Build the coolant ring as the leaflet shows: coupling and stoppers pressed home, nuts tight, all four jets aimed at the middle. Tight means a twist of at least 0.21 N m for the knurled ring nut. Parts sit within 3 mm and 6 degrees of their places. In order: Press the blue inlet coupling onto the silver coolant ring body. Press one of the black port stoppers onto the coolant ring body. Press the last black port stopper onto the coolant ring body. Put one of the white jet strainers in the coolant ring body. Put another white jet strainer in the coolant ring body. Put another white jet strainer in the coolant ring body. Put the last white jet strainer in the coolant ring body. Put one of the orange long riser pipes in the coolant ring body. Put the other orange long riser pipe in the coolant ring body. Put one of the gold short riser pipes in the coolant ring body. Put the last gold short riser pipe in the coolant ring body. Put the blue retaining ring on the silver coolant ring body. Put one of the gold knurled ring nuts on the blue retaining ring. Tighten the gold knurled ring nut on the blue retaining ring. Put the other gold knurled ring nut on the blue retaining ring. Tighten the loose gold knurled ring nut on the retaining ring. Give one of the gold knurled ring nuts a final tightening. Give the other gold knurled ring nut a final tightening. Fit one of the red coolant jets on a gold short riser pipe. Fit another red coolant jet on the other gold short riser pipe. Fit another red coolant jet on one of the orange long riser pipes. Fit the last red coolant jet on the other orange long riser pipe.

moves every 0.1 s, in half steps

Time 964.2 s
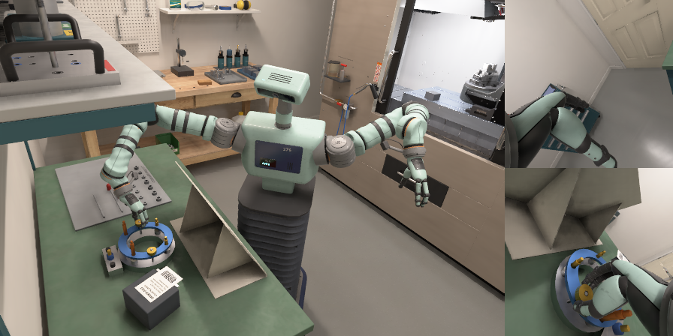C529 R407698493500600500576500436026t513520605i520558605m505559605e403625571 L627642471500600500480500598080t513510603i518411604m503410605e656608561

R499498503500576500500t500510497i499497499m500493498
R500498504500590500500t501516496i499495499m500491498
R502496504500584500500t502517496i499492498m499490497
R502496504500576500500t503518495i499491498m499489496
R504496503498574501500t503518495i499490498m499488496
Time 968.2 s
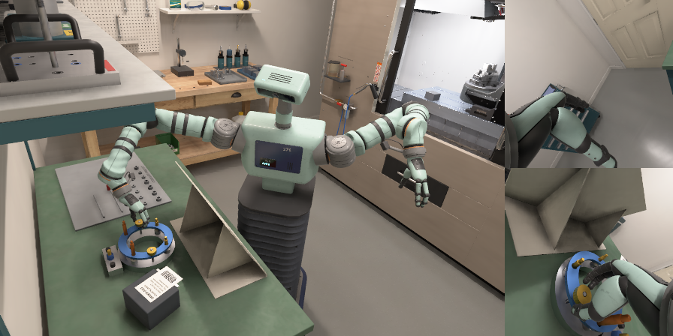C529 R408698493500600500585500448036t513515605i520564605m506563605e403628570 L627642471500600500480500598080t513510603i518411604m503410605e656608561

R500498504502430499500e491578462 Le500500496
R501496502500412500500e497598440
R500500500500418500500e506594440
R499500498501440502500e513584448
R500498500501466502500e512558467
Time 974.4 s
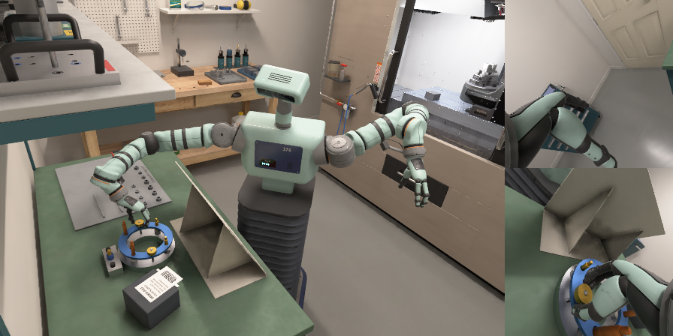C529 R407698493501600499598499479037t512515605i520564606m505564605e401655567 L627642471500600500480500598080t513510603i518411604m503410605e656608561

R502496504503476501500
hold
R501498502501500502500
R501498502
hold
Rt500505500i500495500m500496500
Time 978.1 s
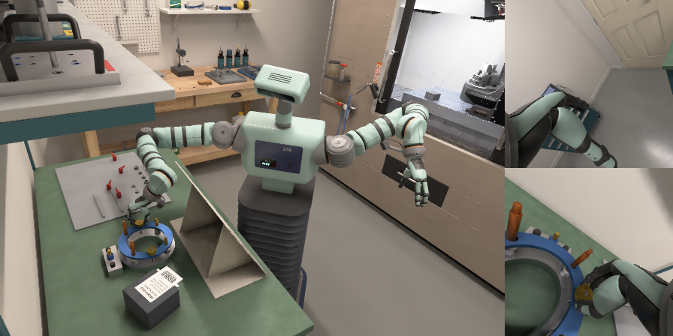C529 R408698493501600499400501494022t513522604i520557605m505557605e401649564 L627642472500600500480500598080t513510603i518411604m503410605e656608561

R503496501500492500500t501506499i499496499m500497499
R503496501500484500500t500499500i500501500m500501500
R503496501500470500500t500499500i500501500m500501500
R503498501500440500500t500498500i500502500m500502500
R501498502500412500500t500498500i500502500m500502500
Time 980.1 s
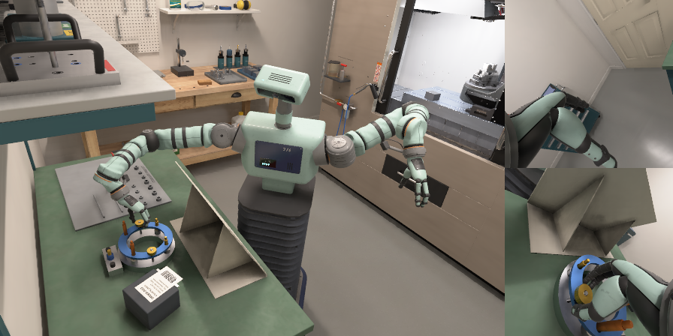C529 R407698493500600500591500459037t513515604i520564605m506564605e401654571 L627642471500600500480500598080t513510603i518411604m503410605e656608561

hold
R501496502
Rt500505500i500494500m500495500
hold
Rt500505500m500495500
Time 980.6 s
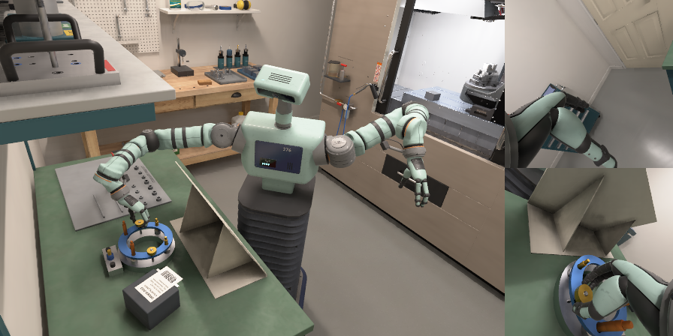C529 R407698493500600500591500459028t513518604i521559606m506560605e401654570 L627642471500600500480500598080t513510603i518411604m503410605e656608561

Rt500505500i499494500m500495500
Ri499494500m500495500
Rt500501500i500498500m500499500
Rt501508498i499496498m500496498
Rt502516496i499493498m499493497
Rt502521494i498490497m499491496
hold
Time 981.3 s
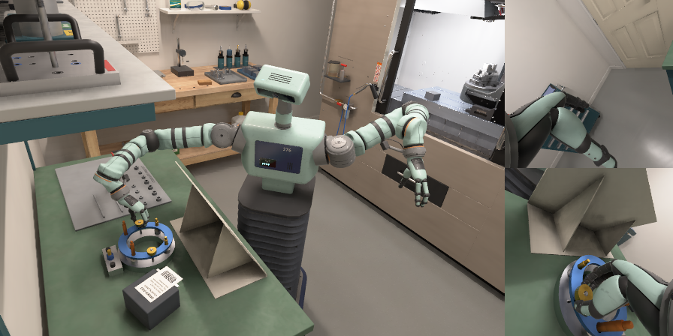C529 R407698493500600500591500459023t513522604i520557605m505557605e401654571 L627642472500600500480500598080t513510603i518411604m503410605e656608561

R501496502500526500500t502520494i498488497m500490497e498484522
R501498502500568500500
R502498504500598500500
R502496504500608500500m500490496
R501498502500602500500
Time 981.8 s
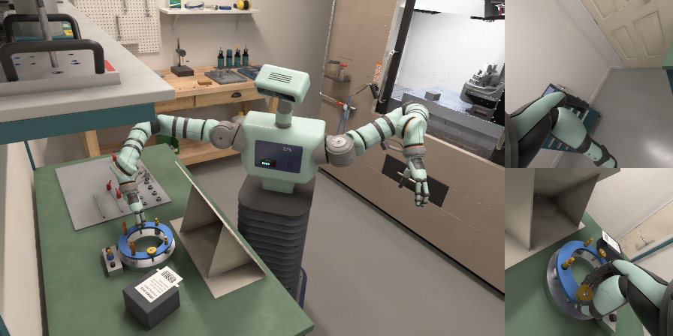C529 R408698493500600501539501408023t512522604i520556606m505557605e401641583 L627642472500600500480500598080t513510603i518411604m503410605e656608561

R501498502500590500500
R502498504500584500500
R505498504500584500500
R504498503498586501500
R502498504498592501500
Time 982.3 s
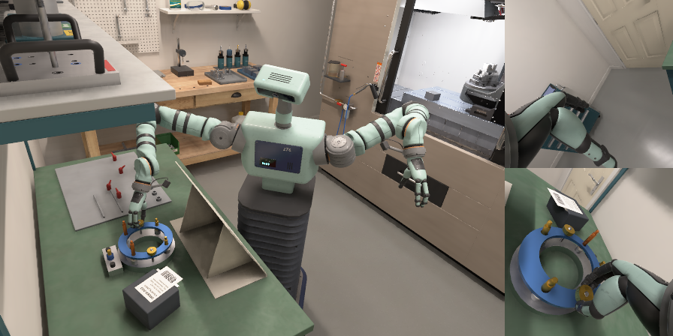C529 R408698493501600501459501409022t511522604i520556606m505557605e403630585 L627642471500600500480500598080t513510603i518411604m503410605e656608561

R502498504498600501500
R501498502501606502500
R503498501501608502500
R503498501501598502500
R503496501501572502500
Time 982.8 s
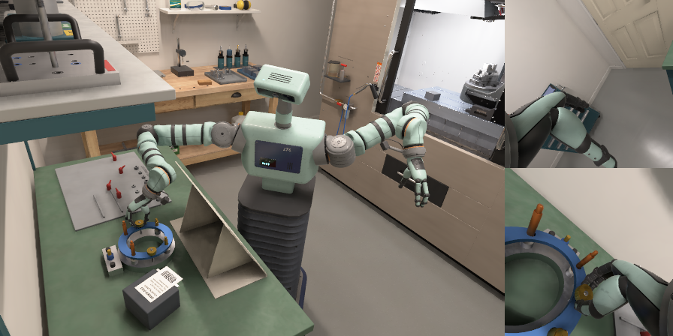C529 R408698493502600499402501479022t512522604i520557606m505557605e401648569 L627642471500600500480500598080t513510603i518411604m503410605e656608561

R503496501502544504500
R503496501501520502500
hold
hold
hold
R503496501500498500500t502511497i499493498m500494498
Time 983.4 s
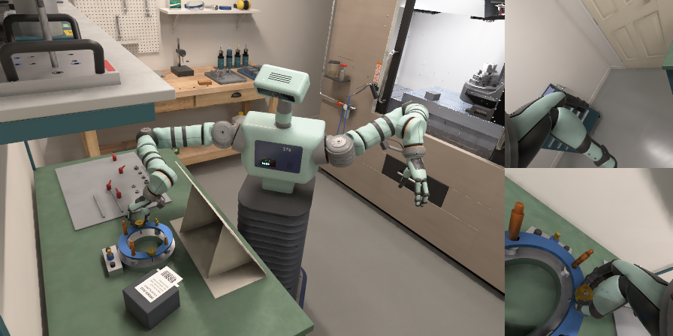C529 R408698493501600499400501493022t512522604i520557606m505557605e401649564 L627642472500600500480500598080t513510603i518411604m503410605e656608561

R503498501500494500500t500501500i500499500m500499500
R504496503500484500500t500499500i500501500m500501500
R504496503500470500500t500498500i500502500m500501500
R501498502500442500500t500498500i500502500m500502500
R501498502500414500500t500497500i500502500m500502500
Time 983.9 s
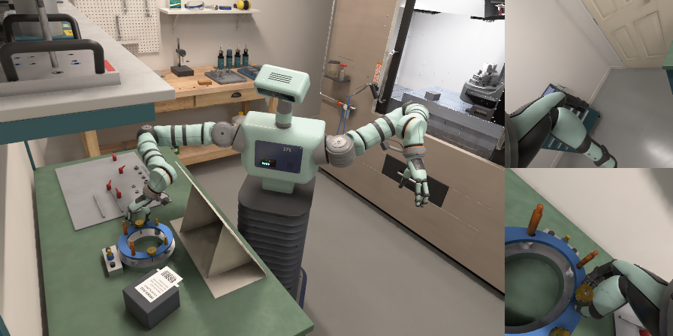C529 R408698493501600500406501467027t512520604i520559606m505560606e401648570 L627642471500600500480500598080t513510603i518411604m503410605e656608561

R502496504500400500500t500495500i500506499m500506499
R500496504500396500500i500504499m500505499
R499496503499398498500t501497500m500502500
R499496503499402498500
R498496501497408499500
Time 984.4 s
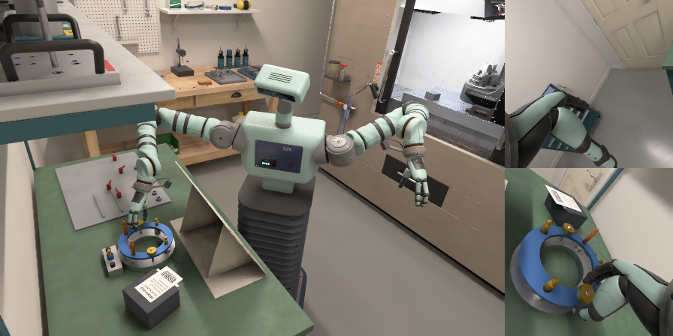C529 R408699494500600502473502404036t513515604i520564605m505564605e403631585 L627642472500600500480500598080t513510603i518411604m503410605e656608561

R496496500497414499500
R496496500499414498500
R498496501499406498500
R498496501498398496500
R499498503498396496500
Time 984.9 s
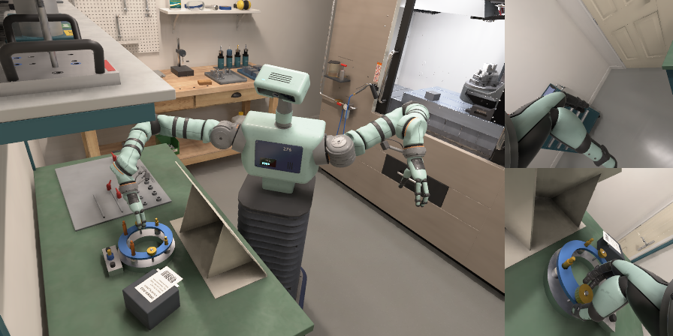C529 R407698494500600500557500418036t513515604i520564605m505564606e401644582 L627642472500600500480500598080t513510603i518411604m503410605e656608561

R503498501499410498500
R504496500500434500500
R503496501503458501500
R502496504503482501500
hold
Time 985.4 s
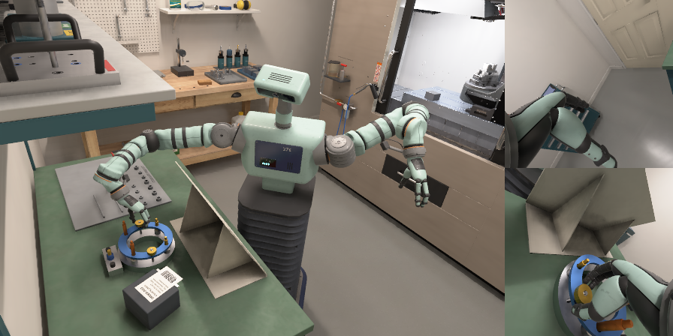C529 R407698493501600500591499458036t513515604i520564605m505564606e401654571 L627642471500600500480500598080t513510603i518411604m503410605e656608561

hold
R501498502
hold
hold
R501498502
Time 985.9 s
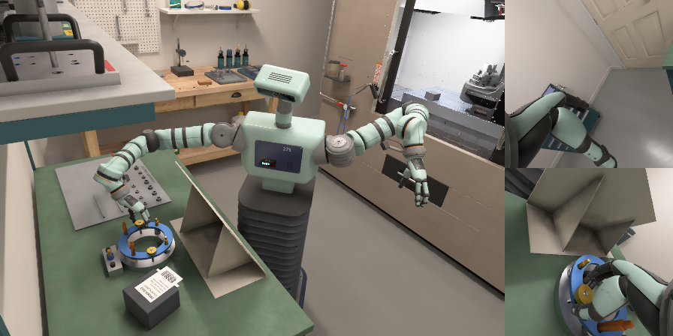C529 R407698493501600500591499458036t513515604i520564605m505564606e401655571 L627642471500600500480500598080t513510603i518411604m503410605e656608561

hold
hold
Rt500503500i500498500m500497500
Rt500506500i500495500m500494500
hold
Rt500505500i500495500m500494500
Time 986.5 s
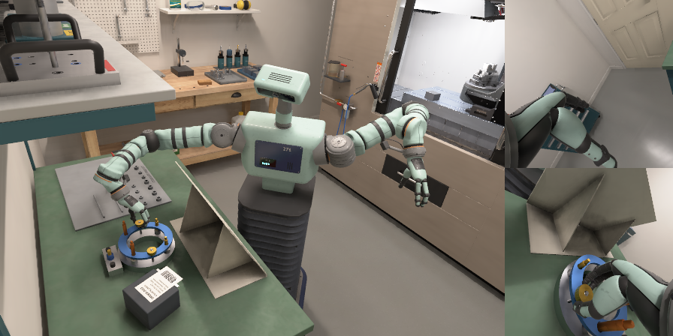C529 R407699493501600500591499458027t513520605i520560605m505559606e401655571 L627642472500600500480500598080t513510603i518411604m503410605e656608561

Rt500499500i500496500m500494500
Ri500495500m500499500
R501498502500508500500t500504499i499499500m500497499
R501498502500546500500t501513497i499497499m500494497
R500498504501586502500t502520494i499494498m500491496e496446568
R500496504501604502500t502521494i499492498m500491496
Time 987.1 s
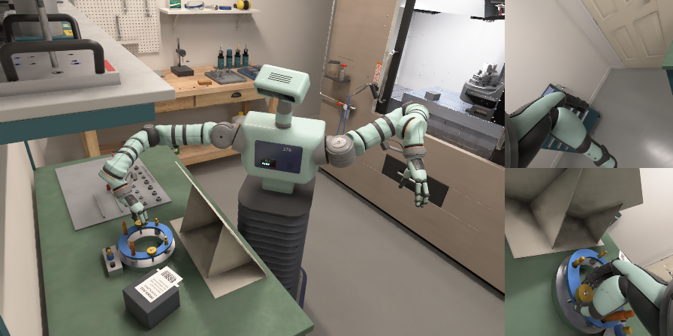C529 R407699493500600501572501430024t512521604i520557605m505557605e401649579 L627642471500600500480500598080t513510603i518411604m503410605e656608561

R502496504498606501500m499489496
R504496503498598501500i499491498
R504498503500590500500
R505498502499586498500t504518494
R505496502499586498500
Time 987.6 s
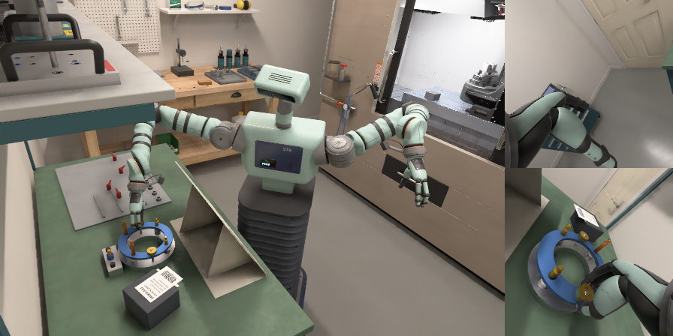C529 R408699494501600502489502401023t511522604i520557605m505557605e403629585 L627642471500600500480500598080t513510603i518411604m503410605e656608561

R503496501498588501500
R501496502499596503500
R503496501499604503500
R502498499501608502500
R502496499501604502500
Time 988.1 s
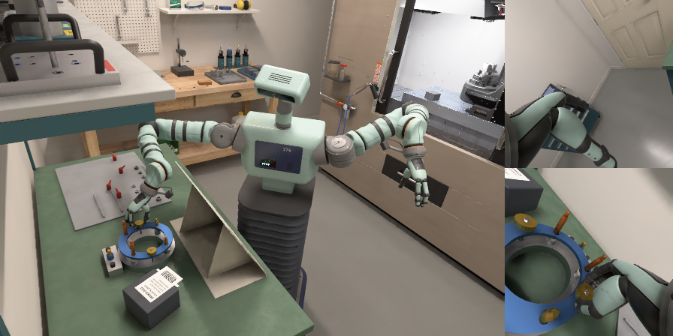C529 R408699493502600500413502450023t514522604i521558605m505557605e400645575 L627642472500600500480500598080t513510603i518411604m503410605e656608561

R502496499502584504500
R502496499502558504500
R503494501501530502500
hold
hold
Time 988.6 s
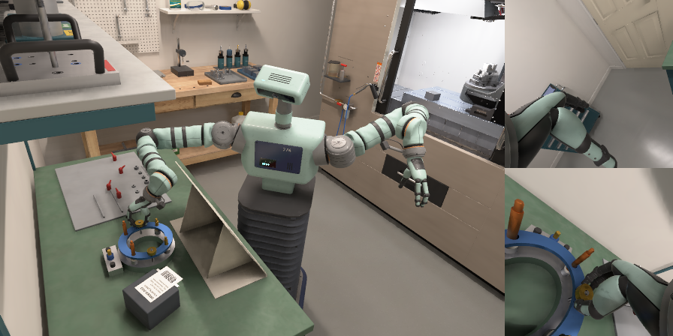C529 R408699493501600500400501494023t513522604i521557605m505557606e401650563 L627642471500600500480500598080t513510603i518411604m503410605e656609561

Rt501515496i498492498m500490497
Rt500509498i499495499m500494498
R503496501500498500500t500503499i500498499m500498499
R503496501500494500500t501500500i501500500m500500499
R501496502500484500500t501499500i500501500m500501500
R501496502500470500500t501498500i500502500m500501500
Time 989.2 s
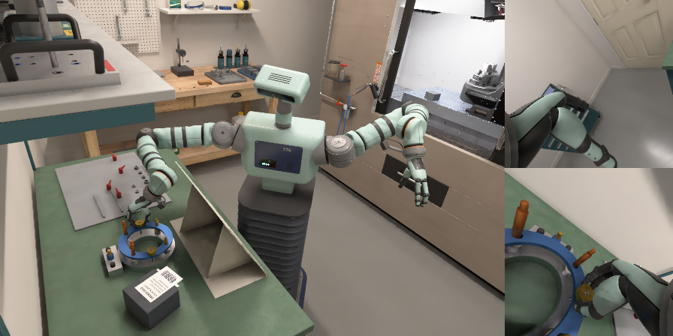C529 R408699493501600501401501488026t513520604i521559605m505559606e401650565 L627642472500600500480500598080t513510603i518411604m503410605e656608561

R502496504499440498500t500498500i500502500m500502500
R502496504499414498500t500495500i500505500m500505500
R500496504497402499500i500504500m500505499
R499496503497398499500m501503499
R501496502499396498500i499501500m501501500
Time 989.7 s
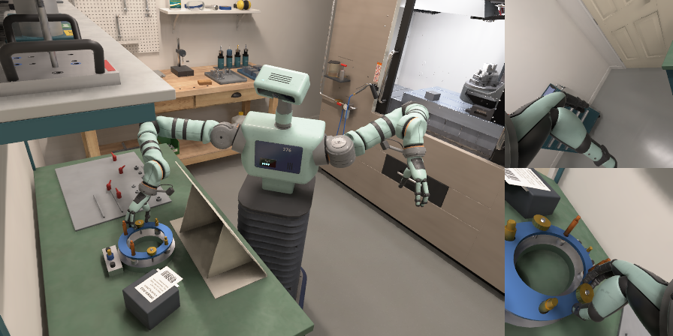C529 R408699494501600501438501422036t513516604i521564605m505564605e401639582 L627642472500600500480500598080t513510603i518411604m503410605e656608561

R501498502499398498500t499499500
R498496501497406499500m500499500
R496494500496414497500
R496496500496412497500
R498496501499406498500
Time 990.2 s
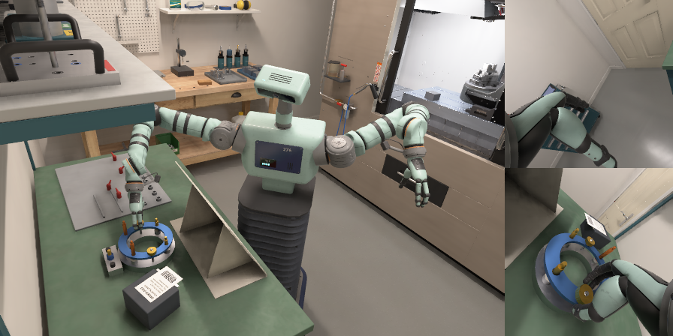C529 R408699493500600501523501403037t512515604i520564605m505564605e402634585 L628642471500600500480500598080t513510603i518411604m503410605e656608561

R499496503499400498500
R501498502499398498500
R503498501499412498500
R503496501502436499500
R503496501502462499500
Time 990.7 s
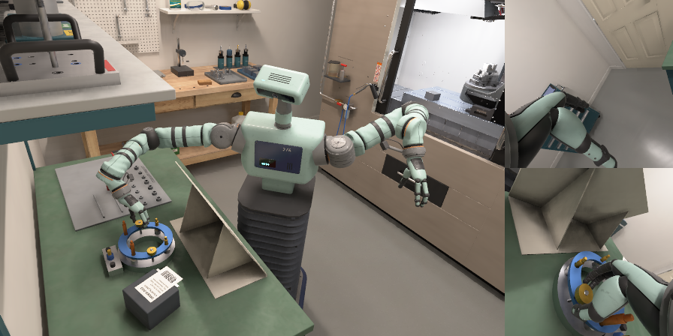C529 R407699493501600500587499451037t512515604i520564605m505564605e401654573 L627642471500600500480500598080t513510603i518411604m503410605e656608561

R503496501500484500500
R502498504
hold
hold
hold
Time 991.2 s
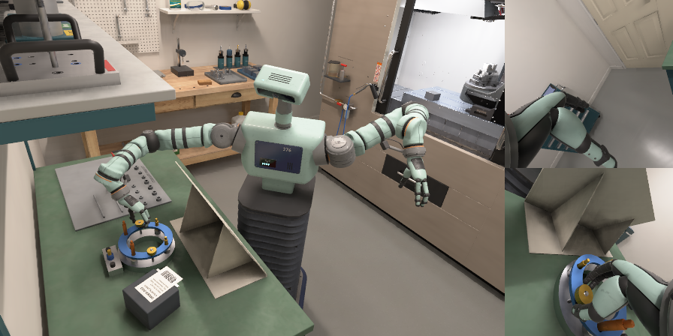C529 R407699493501600500590499457037t512515604i520564605m505564605e401655571 L627642472500600500480500598080t513510603i518411604m503410605e656608561

R501496502t500503500i500496500m500497500
Rt500505500i500495500m500495500
Ri500495500
Rt500504500i500495500m500495500
Rt500504500i500495500m500496500
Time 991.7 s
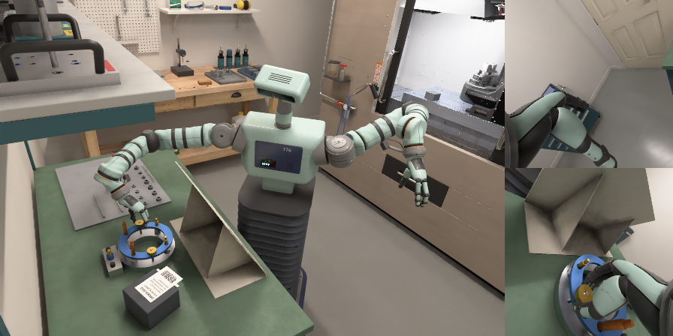C529 R407698493501600500590499457026t513519604i520558606m505558605e401655571 L627642472500600500480500598080t513510603i518411604m503410605e656608561

Rt500499500i500494500m500495500
Rt500503499i500497499m500498499
Rt501512497i499495498m500495498
Rt502520495i499492497m500493497
Rt502520494i499491497m500492497
R501496502501510502500t502520494i499490497m500491496
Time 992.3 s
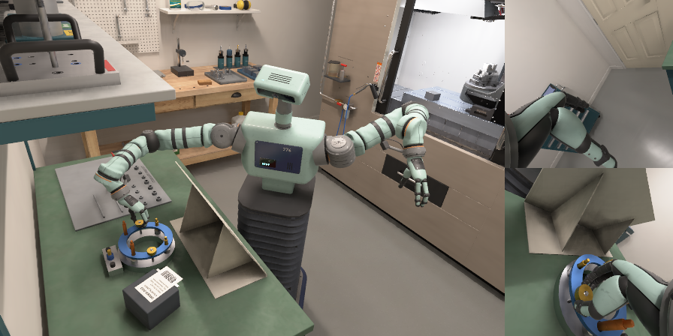C529 R407699493501600500590499456023t513521604i520556605m505557605e401655571 L627642472500600500480500598080t513510603i518411604m503410605e656608561

R501498502501550502500
R501498502500590500500t501516496i499491498m499492497e497444565
R500496504500604500500t501518495i498490498m499491497
R500498504500604500500t501519494
R501498502500598500500i498489497m500490497
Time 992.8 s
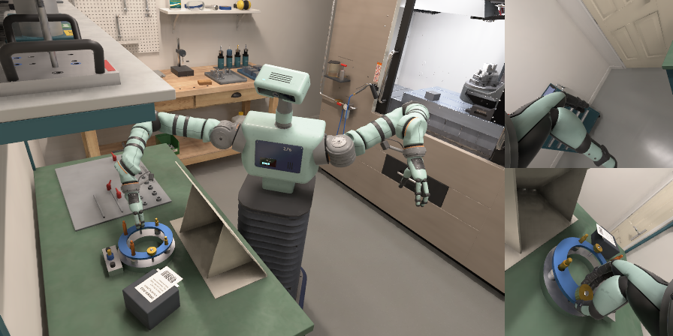C529 R408699494500600502526501403023t512522604i520557606m505558605e401638585 L628642472500600500480500598080t513510603i518411604m503410605e656608561

R503498501500590500500t502518495
R504498503499586498500
R502498504499586498500
R501498502500592500500
R501498502499600503500t505518495m499489496
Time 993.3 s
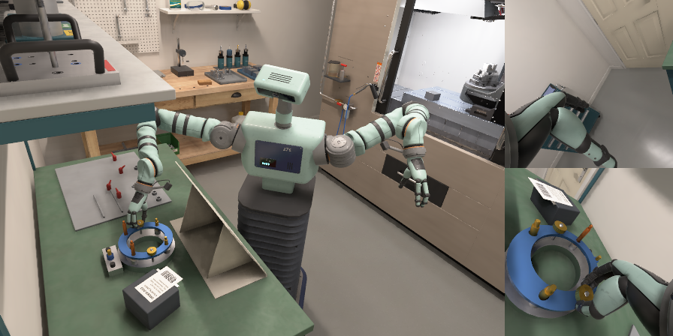C529 R408699493502600501444502417023t511522604i520556605m506558605e402634584 L627642471500600500480500598080t513510603i518411604m503410605e656608561

R501498502499598503500
R503498501499578503500
R503498501501552502500
R503496501501526502500
hold
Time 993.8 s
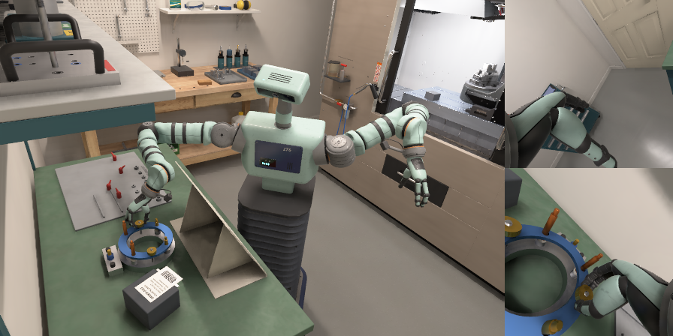C529 R408699493501600499410501456023t512522604i520556605m505557605e400647574 L627642471500600500480500598080t513510603i518411604m503410605e656608561

hold
hold
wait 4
Rt504518494i498490497
R502498504500496500500t502509498i499495499m500495499
R502498504500492500500t500499500i501500500m500500501
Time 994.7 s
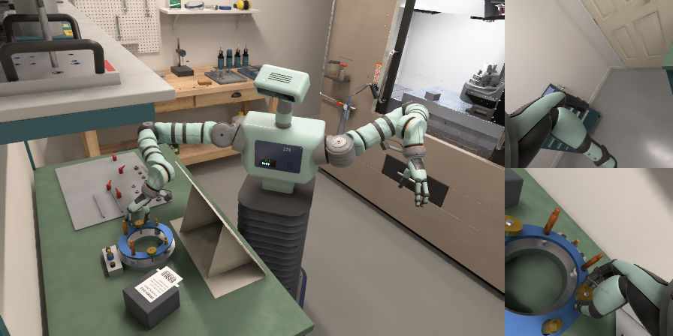C529 R408699493501600500411500454024t513521604i520557606m505558605e400647574 L627642471500600500480500598080t513510603i518411604m503410605e656608561

R502496504502484499500i500501500m500501500
R502496504502470499500t500498500i500501500m500502500
R502498504500440500500t500498500i500501500m500502499
R502498504499412498500t500497500i500502500m500503500
R502498504499402498500t500495500i500506500m500505500
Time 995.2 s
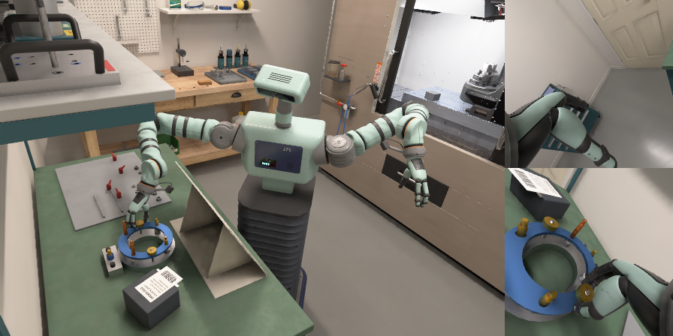C529 R408699494501600502448502415031t513518604i521560606m505562605e401638582 L627642472500600500480500598080t513510603i518411604m503410605e656608561

R501496502497404499500i499506499m500505500
R498494501497408499500i499504499m500503500
R496494500497414499500t500499500i500500499m500499500
R495496498497412499500i500499500e490556503
R498496501499404498500
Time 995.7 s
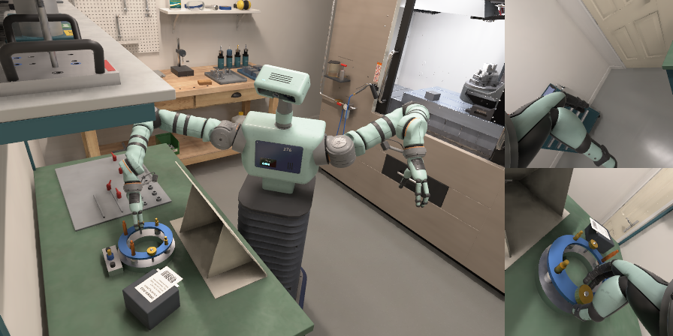C529 R407699494500600501531501405037t512515604i520564605m505564605e402635585 L628642471500600500480500598080t513510603i518411604m503410605e656608561

R499498503499398498500
R501496502499394498500
R503496501499406498500
R503498501500430500500
R503498501501454502500
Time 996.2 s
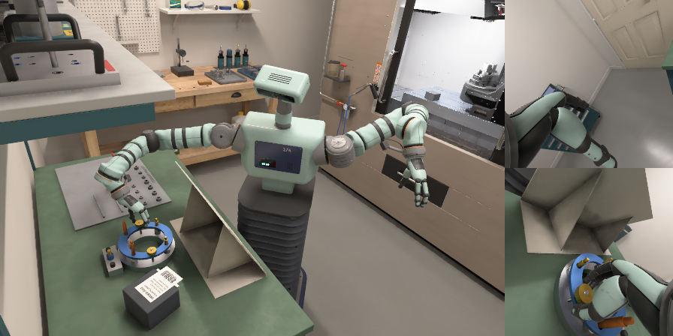C529 R407699493501600499591499458036t512515604i520564605m505563605e401656573 L627642471500600500480500598080t513510603i518411604m503410605e656609561

hold
hold
hold
hold
Rt500505500i500495500m500495500
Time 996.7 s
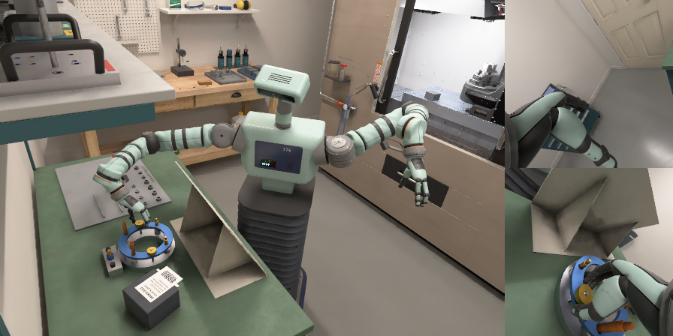C529 R407699493500600500592500462036t512515604i520564605m505563605e401656570 L627642472500600500480500598080t513510603i518411604m503410605e656609561

R501496502500498500500
Rm500495500
R501496502500500500500t500504500i500496500m500494500
Rt500504500i500496500m500494500
Rt500501500i500496500m500500499
R501498502500522500500t501506498i500498499m500496498
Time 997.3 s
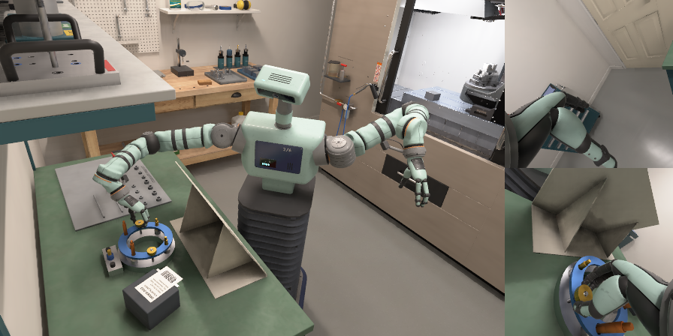C529 R407698493500600500592500460026t513519605i520557605m505558606e401656570 L628642471500600500480500598080t513510603i518411604m503410605e656609561

R501498502500564500500t501514496i499495498m500493496
R500498504500596500500t502521493i499492497m500489496
R500496504500606500500t502520494
R502496504500604500500t503518495i499491498
R504496503500596500500
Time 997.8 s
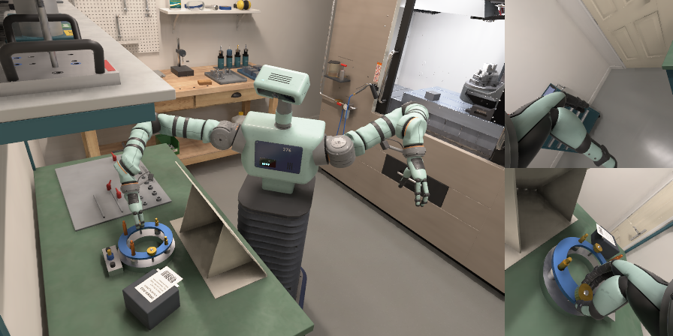C529 R407699494500600501526501404023t512522604i521558605m506557605e401640585 L627642472500600500480500598080t513510603i518411604m503410605e656609561

R504498503500588500500
R505498504500584500500
R505498504500584500500
R504498503498590501500
R503496501498600501500
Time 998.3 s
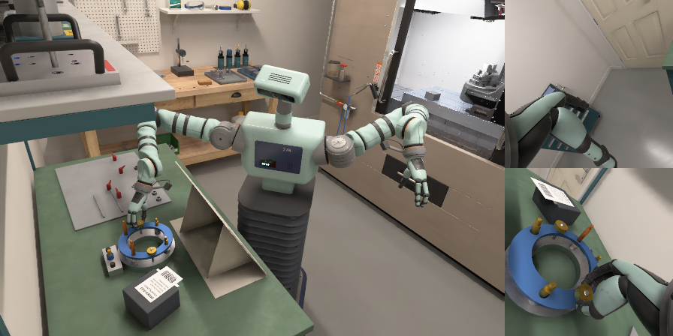C529 R408699494502600501446502416023t512522604i521558605m506557605e402634584 L627642472500600500480500598080t513510603i518411604m503410605e656609561

R503496501498608501500
R503498501501610502500
R504496498501596502500
R504496498501572502500
R503496501501546502500
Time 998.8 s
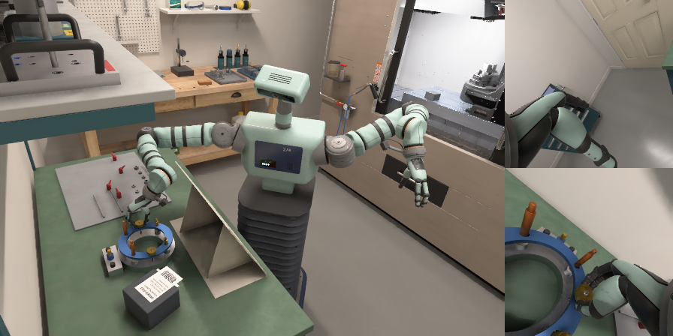C529 R408699493502600499401501485023t512522604i520557605m506557605e401650568 L627642471500600500480500598080t513510603i518411604m503410605e656609561

R503496501501520502500t505518494
hold
hold
hold
R502496499500498500500t502510498i499495499m499494498
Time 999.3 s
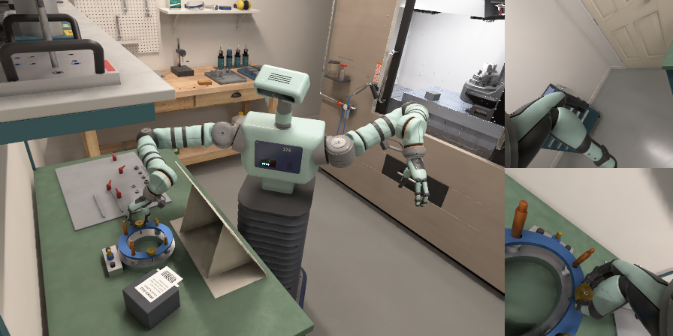C529 R408699493501600499401501489023t513522604i520558605m506557605e401650565 L627642472500600500480500598080t513510603i518411604m503410605e656609561

R502496499500492500500t500501500i500499500m500499500
R502496499500484500500t500499500i500501500m500501500
R503496501500470500500t500499500i500502500m501502500
R503496501500440500500t500498500i500502500m501502500
R502498504500410500500t500498500i500503500m500502500
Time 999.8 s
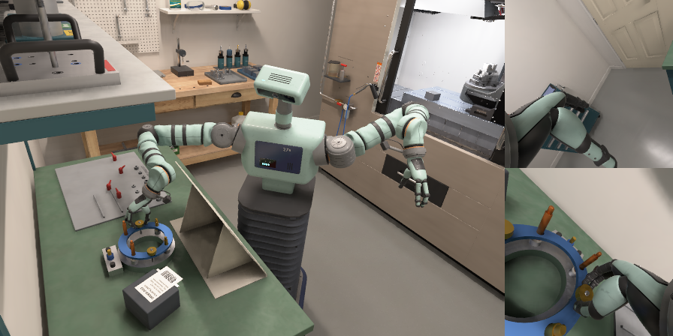C529 R408699493501600500411501455028t513520604i520560605m506560606e401649571 L627642471500600500480500598080t513510603i518411604m503410605e656609561

R500496504500398500500t500495500i500504500m500504500
R500494504497396499500
R501496502497398499500
R501496502499402498500
R498496501499408498500
